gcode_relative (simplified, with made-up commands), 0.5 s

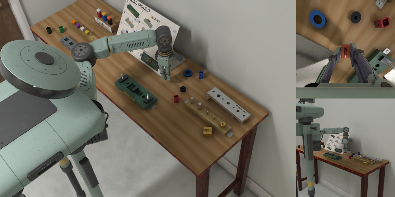R 732 120 67, 1 0 -100, -86 -51 -1, 26. Base. Camera -108 -880 1437, 37 53 -76, 75 -66 -9

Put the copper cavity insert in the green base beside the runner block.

G91 G1 X-114.7 Y25.6 Z8.7 A0.1 B0.2 C-23.5 S0.1
